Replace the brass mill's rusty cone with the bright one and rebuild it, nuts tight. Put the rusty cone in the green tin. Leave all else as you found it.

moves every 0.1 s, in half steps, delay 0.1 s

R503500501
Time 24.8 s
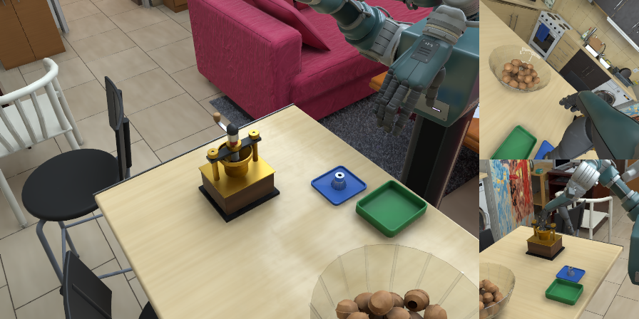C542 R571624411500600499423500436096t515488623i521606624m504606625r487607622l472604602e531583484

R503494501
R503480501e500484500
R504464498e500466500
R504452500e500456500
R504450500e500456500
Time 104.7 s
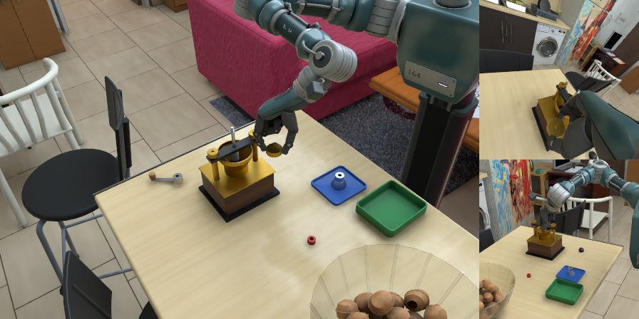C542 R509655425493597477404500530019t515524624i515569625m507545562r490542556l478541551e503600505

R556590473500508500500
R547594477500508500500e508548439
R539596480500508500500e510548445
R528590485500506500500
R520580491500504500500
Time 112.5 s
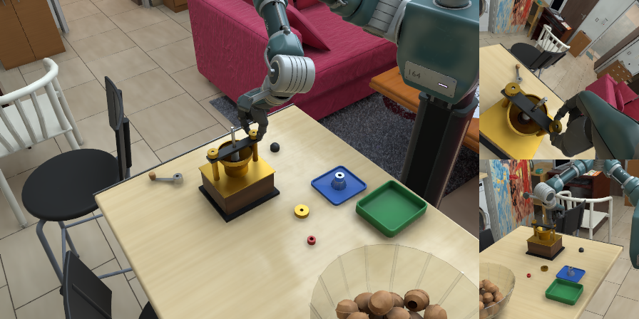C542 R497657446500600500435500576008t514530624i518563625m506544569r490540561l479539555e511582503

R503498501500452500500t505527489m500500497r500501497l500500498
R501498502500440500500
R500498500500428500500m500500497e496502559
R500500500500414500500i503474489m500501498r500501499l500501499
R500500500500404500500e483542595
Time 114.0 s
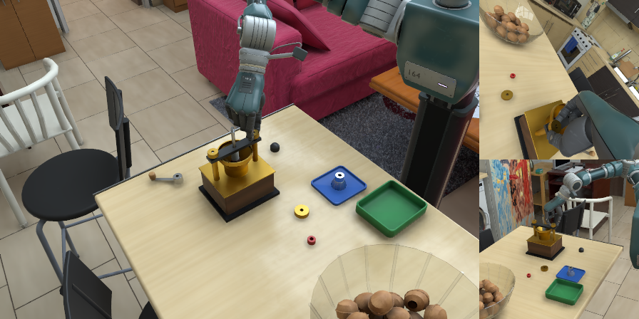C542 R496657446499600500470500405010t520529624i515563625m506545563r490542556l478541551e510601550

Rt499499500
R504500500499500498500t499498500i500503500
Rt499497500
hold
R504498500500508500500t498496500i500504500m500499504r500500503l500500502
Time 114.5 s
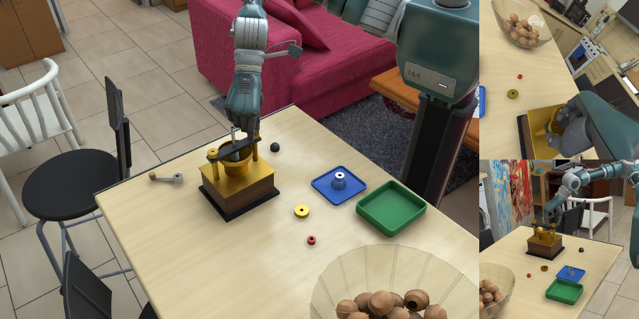C542 R496657446500600500478500402015t520526624i516567625m506545563r490542556l478541551e510602551

R504498500500520500500t497497500i500504500m500498507r500499503l500499503
R506498499503540501500t497498500m500498507r500499507l501498506
R508498499503562501500t497499500i499502500m500499507l500499503e492502486
R506494499501576502500m500500505l500500502e485516476
R504496500498590501500m500500502r500500502l500500502
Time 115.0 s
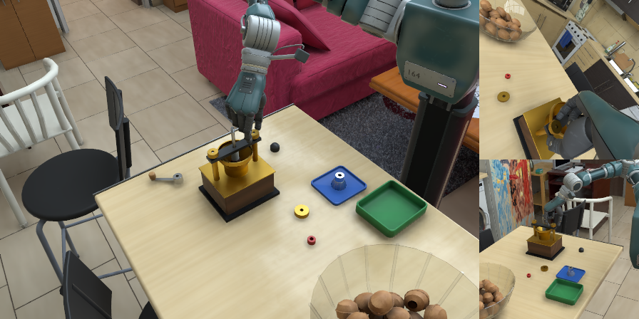C542 R497657446500600501452501412020t516522624i515571625m506543571r490540563l478540556e509601549

R504498498498600501500m500501502r500500502
R504498498501606502500r500500502
R504498500501610502500l501499502
R504498498501612502500t500502500i501499500e491468388
R504500500503612501500t500507499i501493499m500500499r500500499l501500500
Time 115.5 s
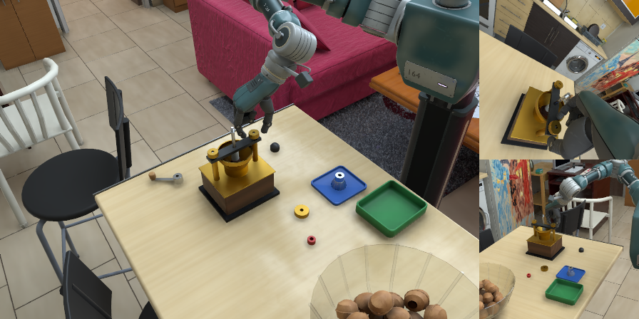C542 R497656446500600499401500483021t515522624i515572625m506544574r490540566l478539558e505597531

R504500500503612501500t500505500i500495500m499500500r500500501l500500501e509466393
R506500499502610499500i500492500m500500501e522452402
R504498498500592500500t500502501i500498501m500500501r500500501l500500501
R504500498500564500500t500503500i500501500
R503502503502526499500t500504500
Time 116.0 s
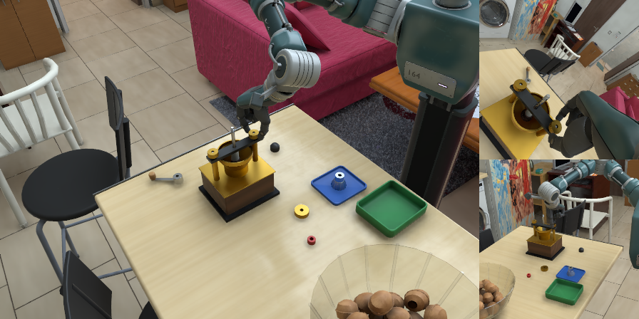C542 R497656445500600499430500571013t515527624i515567626m506544575r490540567l479539560e507588506

R504500500502488499500t500502499i500495499m500500499r500500499
R503500501500450500500t500508498i501489498m500500497r500500497l500501498
R503500501500418500500t500510497i501486497l501500497
R503500501500398500500t500510497i502488497m500500497r500500497l501500497e495500577
R503500501500390500500t500511497i502488497m500500497r500500497l501501497
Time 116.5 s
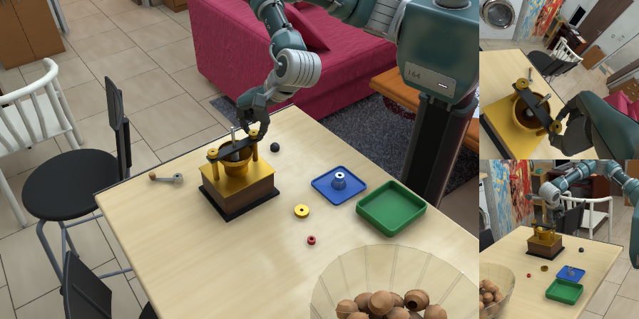C542 R497657446500600500417500555010t516530624i515565625m506544572r490541564l479539558e507589510

R503500501499388498500t500513496i502487496m500500497r500500497l501500497
R503500501499388498500t500515496i502485496m500500497r500500497l500500498e502536613
R502500499500388500500t500516495i502484495m500500497r500500497l500500498
R504500498500390500500m500500497l500500498e513542597
R504502500499398498500m500500497r500501497l500501498
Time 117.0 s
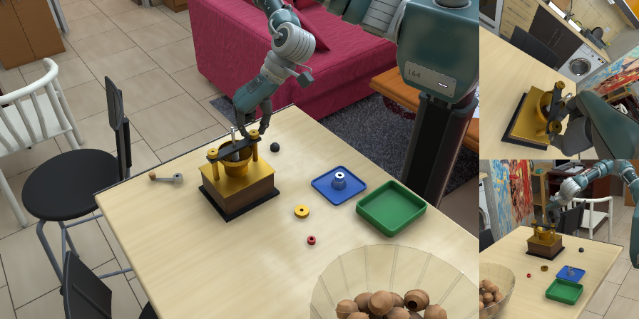C542 R497657446500600501409501459009t516530624i515564625m506544568r490540560l479540554e507595537

R503500501499406498500t501516495m500500497l500501498
R502500499499416498500t501512497i502488497
R504502498497432499500t500504499i500496499m500500501r500500501l500499501e505518520
R504500498497454499500t500499500i500501500l500499501
R502498499499490498500t500499500m500500502r500499501
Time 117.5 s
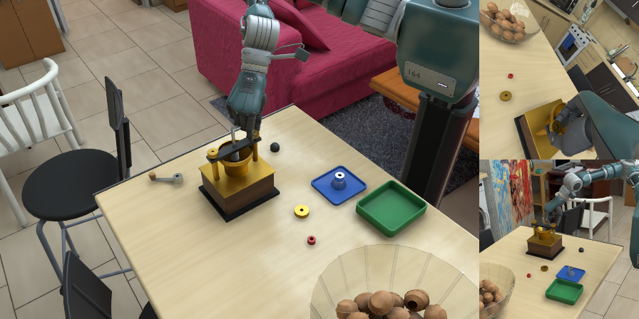C542 R497657446499600500466500406010t515530624i515564625m507544564r490541557l478540552e509603550

R502498499499526498500t500499500i500502500
R504498500500556500500t500498500i500502500e496496486
R504498500500576500500t500495500i500506500m500500502r500500502l501500501e488508477
R504498498500590500500t500494500r500500503l500500503
R502498499501598502500m500500502r500499503
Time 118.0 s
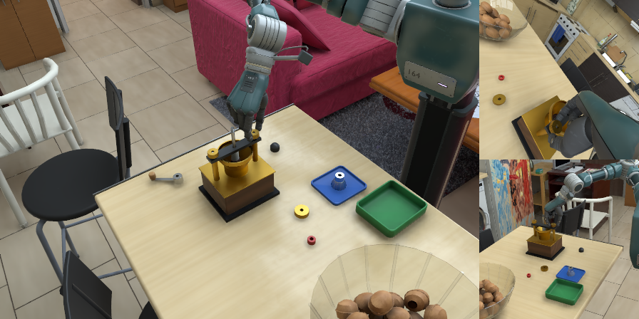C542 R497656446500600500443500418015t516526624i515568625m507544566r490540559l478540553e508603548

R504496498501606502500m500500506r500500502
R504498498501610502500r500500502l500500502
R504498498501612502500t500503500i500498500m500500505r500501504l501499504e490466390
R504500500503612501500t500508499i501492499m500500501r500501503l501500503
R504498500503612501500t500504500i500496500m500500501r500500503l501500502e511456392
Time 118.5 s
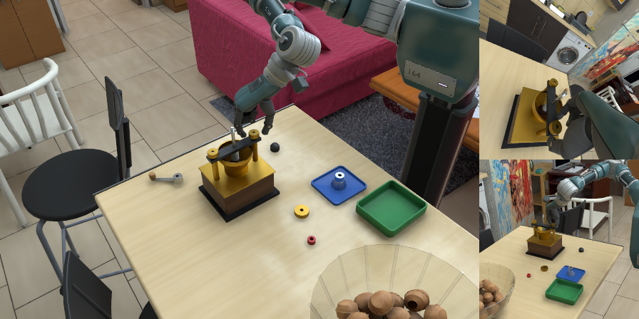C542 R497656446500600499400500499021t515522624i515572625m507543573r491540563l478539557e504597526

R504500500503610501500t500503500i500496500l500500501e525442399
R504498500501596502500t499502500i499502500e525454419
R504500500501570502500t500503500
R503500501500534500500t500503500i500501500e498512477
R501502502502496499500t500503500
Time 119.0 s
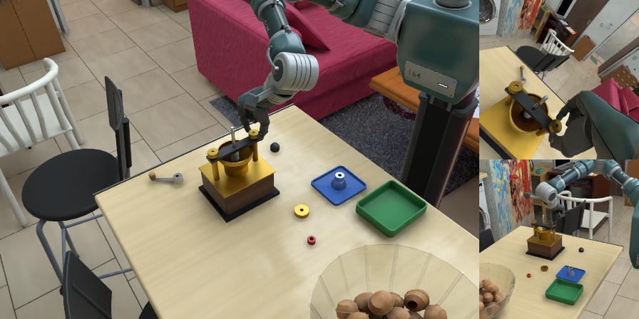C542 R497657446500600500436500577013t515529624i515569625m507543574r491540566l479539560e508587504

R501500502500458500500i500496499
R503498501499422498500t501509498i501490498m500500497r500500498l500500498
R503500501499400498500t501515495i502484495r500500497l501500497e494500575
R503500501500392500500t501515495i502486496m500500497
R502500499500390500500t500516495i502486496m500500497r500500497l501501497
